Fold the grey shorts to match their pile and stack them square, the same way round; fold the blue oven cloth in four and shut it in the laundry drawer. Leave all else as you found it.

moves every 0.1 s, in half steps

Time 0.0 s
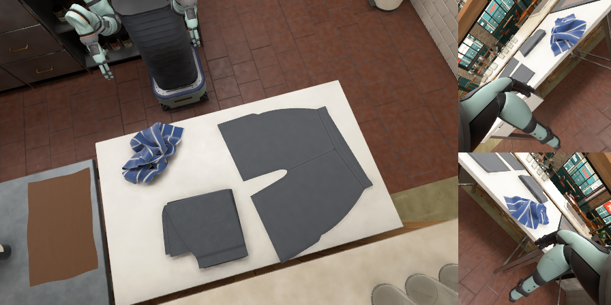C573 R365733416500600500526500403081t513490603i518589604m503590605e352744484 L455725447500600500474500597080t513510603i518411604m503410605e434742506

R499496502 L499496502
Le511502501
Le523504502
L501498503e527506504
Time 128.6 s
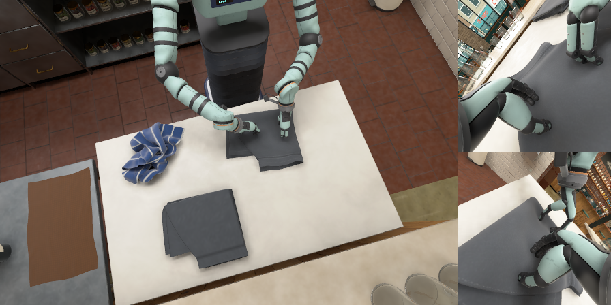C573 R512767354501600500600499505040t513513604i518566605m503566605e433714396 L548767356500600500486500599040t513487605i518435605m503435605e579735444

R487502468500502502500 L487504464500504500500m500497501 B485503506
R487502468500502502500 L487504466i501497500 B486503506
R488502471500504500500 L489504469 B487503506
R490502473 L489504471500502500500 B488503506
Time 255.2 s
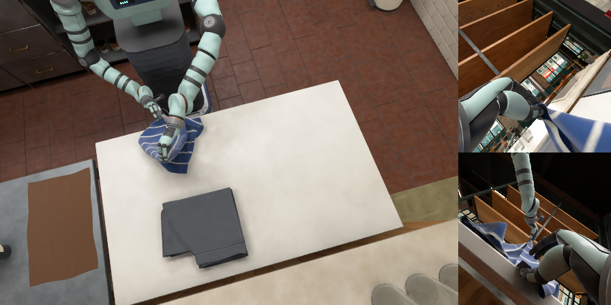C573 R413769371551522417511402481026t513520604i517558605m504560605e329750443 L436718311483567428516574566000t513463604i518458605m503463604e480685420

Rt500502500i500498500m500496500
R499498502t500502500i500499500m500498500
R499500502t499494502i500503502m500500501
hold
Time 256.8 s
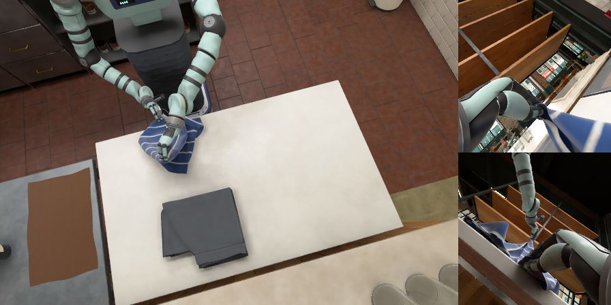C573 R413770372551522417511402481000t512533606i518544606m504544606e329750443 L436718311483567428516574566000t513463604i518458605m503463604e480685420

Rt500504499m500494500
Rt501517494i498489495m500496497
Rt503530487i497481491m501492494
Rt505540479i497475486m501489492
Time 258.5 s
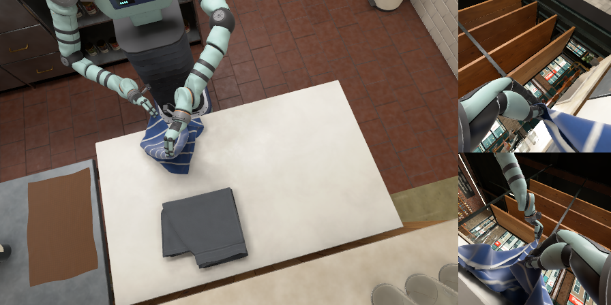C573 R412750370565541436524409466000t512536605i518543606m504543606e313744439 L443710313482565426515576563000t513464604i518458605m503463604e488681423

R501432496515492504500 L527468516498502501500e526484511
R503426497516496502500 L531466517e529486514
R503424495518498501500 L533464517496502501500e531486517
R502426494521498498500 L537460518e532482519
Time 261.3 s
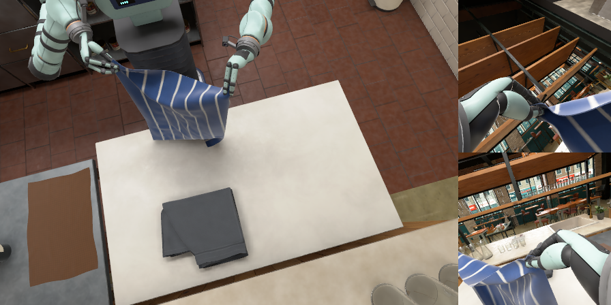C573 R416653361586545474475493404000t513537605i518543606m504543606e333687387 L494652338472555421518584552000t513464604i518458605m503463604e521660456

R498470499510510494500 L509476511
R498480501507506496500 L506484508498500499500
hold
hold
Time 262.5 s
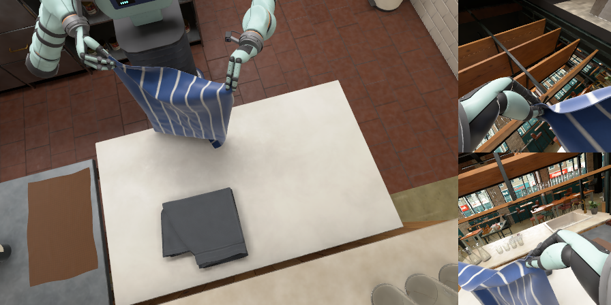C573 R416648360586543472469500405000t513537605i518543606m504543606e335683387 L496648340472554421518584551000t513464604i518458605m503463604e522659457

L497496503
hold
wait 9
E501496
E507478
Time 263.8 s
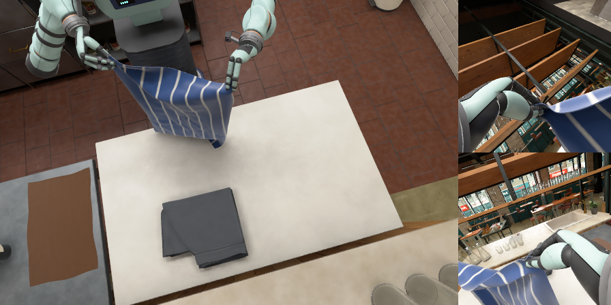C573 R416648361586543472469500405000t513537605i518543606m504543606e335683387 L496648340472554421518584551000t513464604i518458605m503463604e522659457

E516453
E522435
E521438
hold
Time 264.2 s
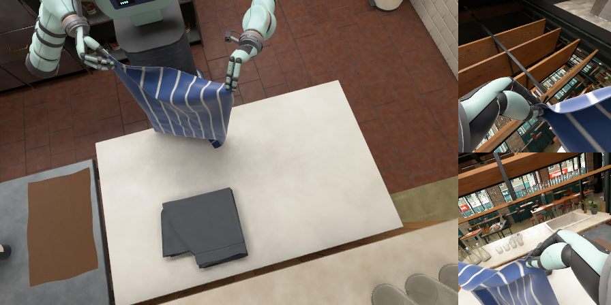C573 R416648361586543472469500405000t513537605i518543606m504543606e335683387 L496648340472554421518584551000t513464604i518458605m503463604e522659457

hold
hold
hold
hold
hold
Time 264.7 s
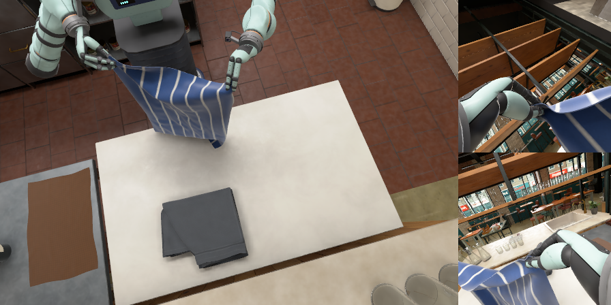C573 R416648361586543472469500405000t513537605i518543606m504543606e335683387 L496648340472554421518584551000t513464604i518458605m503463604e522659457

hold
R499488502 L500488500
R501478498 L505478498
R503472497 L508470497e491496484
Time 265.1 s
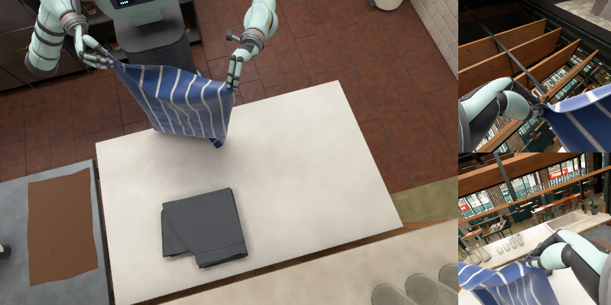C573 R417646360586543473469500405000t513537605i518543606m504543606e336681386 L497646339472554421518584551000t513464604i518458605m503463604e521658456

R503468497 L510466495e489496483
R503464497 L511464493e487494478
R504464495 L511464493
R504464495 L511464493
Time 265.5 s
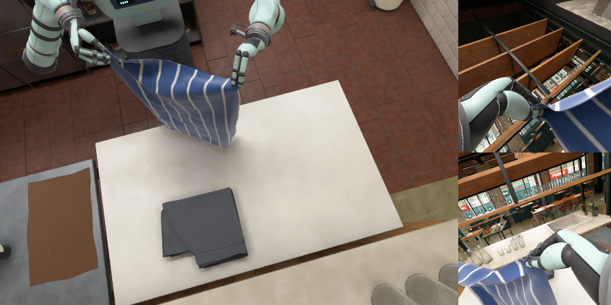C573 R418639358586544473469500405000t513537605i518543606m504543606e339676386 L500639337472554421518584551000t513464604i518458605m503463604e519656453

R503468497 L509466493
R503470497 L508470495
R501476498 L505476498
R498486499 L502484501
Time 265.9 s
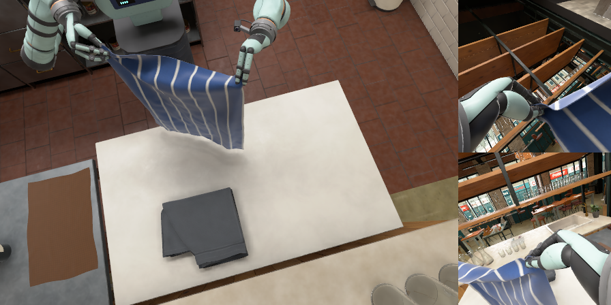C573 R419634357586544473469500405000t513537605i518543606m504543606e341671386 L503634335472554421518584551000t513464604i518458605m503463604e516654450

R497492503
hold
hold
hold
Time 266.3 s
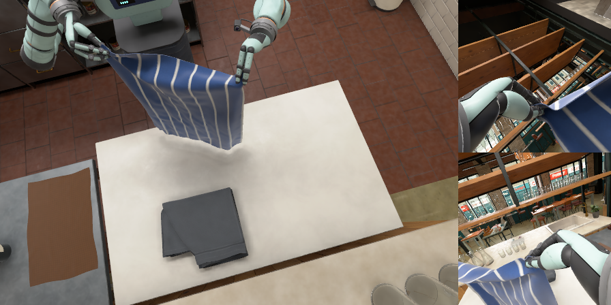C573 R419633357586543472469500405000t513537605i518543606m504543606e341671386 L503633335472554421518584551000t513464604i518458605m503463604e516654450

B500501499
B499504495
B498509487
B498516478
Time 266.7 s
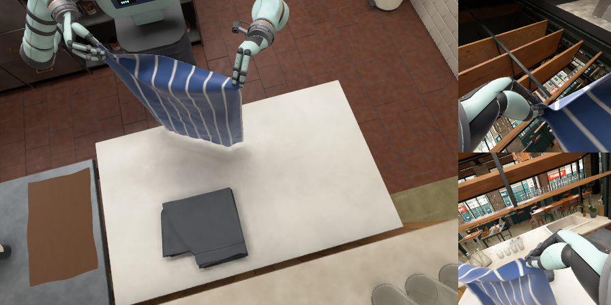C573 R418633357585543471467500405000t513537605i518543606m504543606e341671388 L501633334470554421519584551000t513464604i518458605m503463604e517654448

R504496506 B497522470
B496527463
B496532456
B496537448
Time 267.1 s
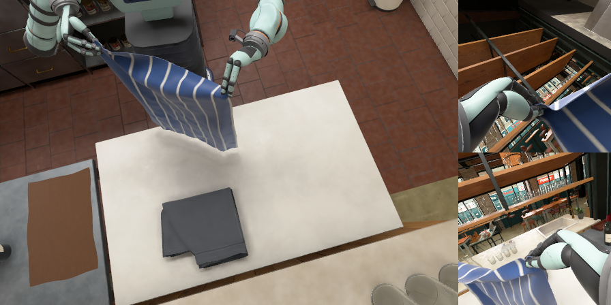C573 R414633361581543460455500410000t513537605i518543606m504543606e341671399 L493633327460554426525584548000t513464604i518458605m503463604e523654439

B496542442
B495546437
Li496523487 B495550431
B495553427
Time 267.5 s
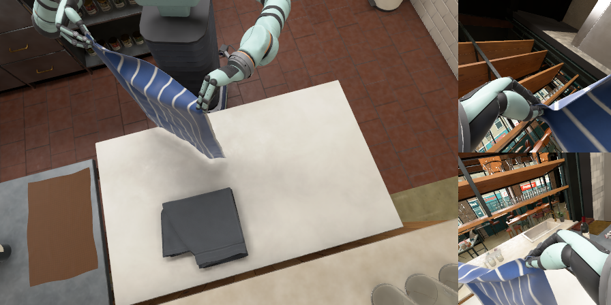C573 R407633366571543445438500421000t513537605i518543606m504543606e344671417 L478633317446554435535584542000t512463604i518458605m503463604e530654422

B495555424
B495557421
B495559419
B495559419
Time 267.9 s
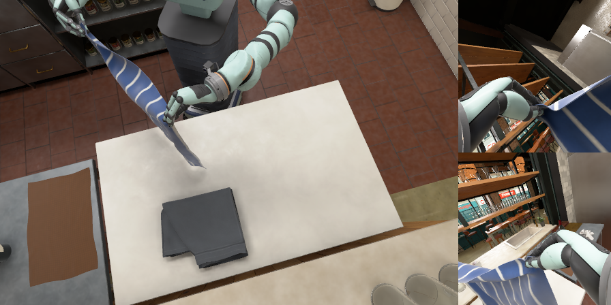C573 R402633375556543429421500439000t513537605i518543606m504543606e352671439 L459633310432554450544584532000t512463604i518459605m503463604e534654400

B495559419
B495558420
B495557421
B495555424
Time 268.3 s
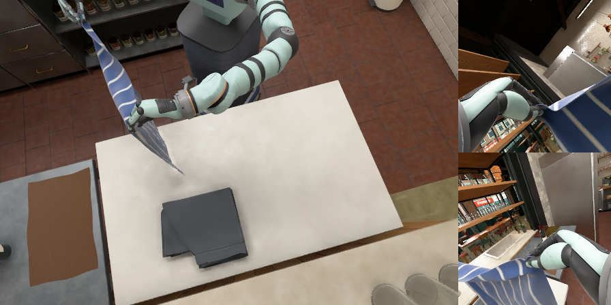C573 R399633384537543418409500460000t513537605i518543606m504543606e366671459 L438633307422554468550584520000t512463604i518459605m503462604e532654376

B495553427
B495550431
B496546436
B496542442
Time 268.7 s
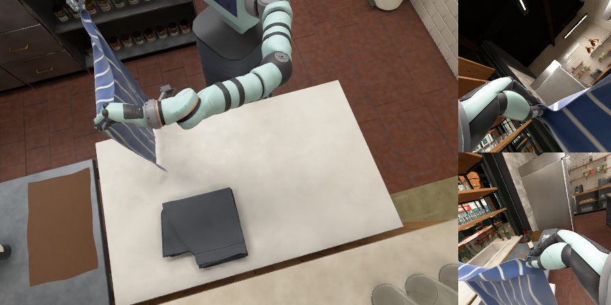C573 R398633392519543412402500479000t513537605i518542606m504543606e382671473 L421633309417554485553584510000t512463604i518459605m503462604e527654356

B496537449
B496532456
B496527463
B497522470
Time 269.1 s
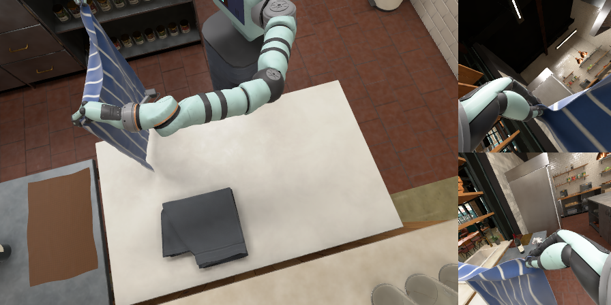C573 R398633397507543410400500492000t513537605i518542606m504543606e393671480 L410633312416554496554584503000t512463604i518459605m503462605e521654345

B498516478
B499509486
hold
hold
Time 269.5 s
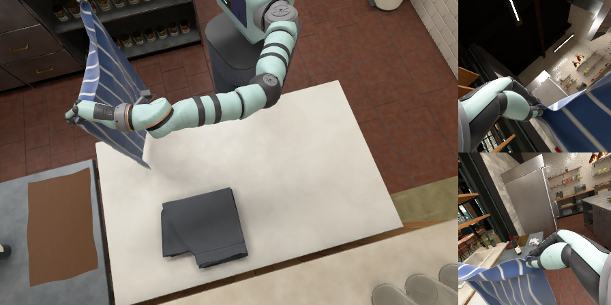C573 R398633399504544410400500496000t513537605i518542606m504543606e397671482 L407633313416554499554584501000t512463604i518459605m503462605e518654341

hold
hold
hold
hold
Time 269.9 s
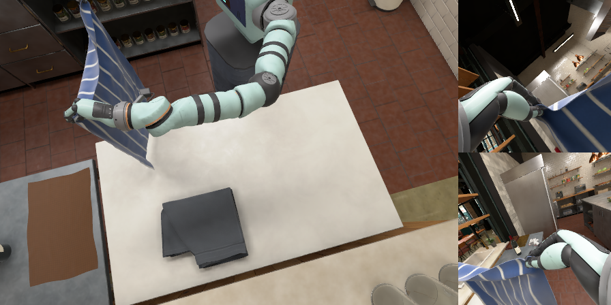C573 R398633399504543410400500495000t513537605i518542606m504543606e397671482 L407633313416554499554584501000t512463604i518459605m503462605e518654341

hold
hold
hold
hold
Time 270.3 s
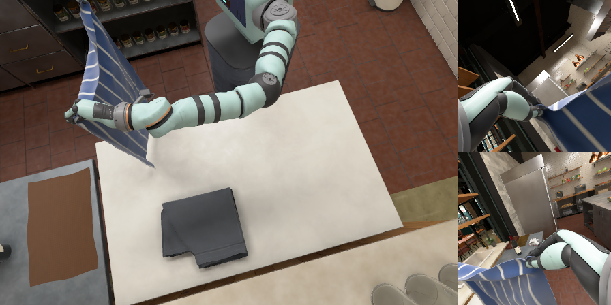C573 R398633399504543410400500495000t513537605i518542606m504543606e397671482 L407633313416554499554584501000t512463604i518459605m503462605e518654341

hold
hold
hold
hold
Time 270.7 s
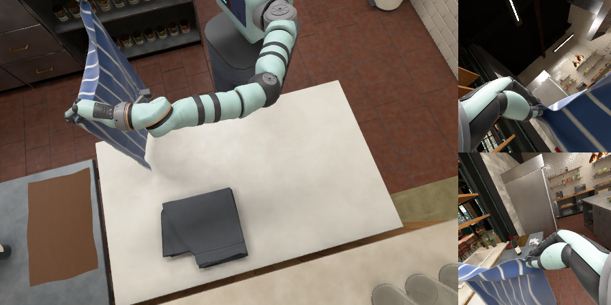C573 R398633399504543410400500495000t513537605i518542606m504543606e397671482 L407633313416554499554584501000t512463604i518459605m503462605e518654341

hold
hold
hold
hold
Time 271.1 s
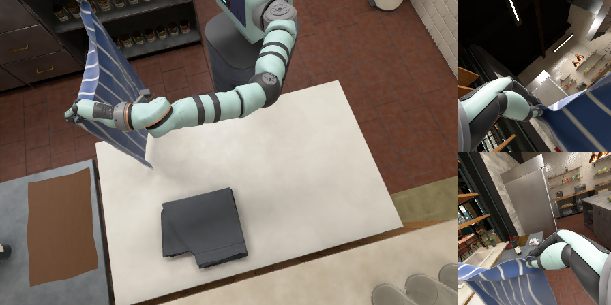C573 R398633399504543410400500495000t513537605i518542606m504543606e397671482 L407633313416554499554584501000t512463604i518459605m503462605e518654341

hold
hold
hold
hold
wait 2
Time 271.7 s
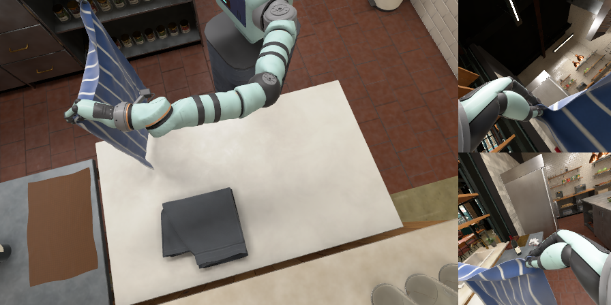C573 R398633399504543410400500495000t513537605i518542606m504543606e397671482 L407633313416554499554584501000t512463604i518459605m503462605e518654341

hold
hold
R498498493500498500500 L504496495500498500500
R496498483500496500500 L506498487500496500500
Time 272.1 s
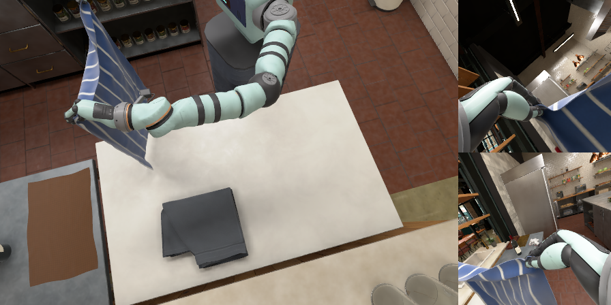C573 R398633398505544410400500495000t513537605i518542606m504543606e398671482 L407633312416554498554584501000t512463604i518459605m503462605e518654341

R493498478500494500500 L507498480499494502500
R491498474500494500500 L508498475499492502500
R491498471499494502500 L508498473500490500500
R491498468499492502500 L507498471500490500500
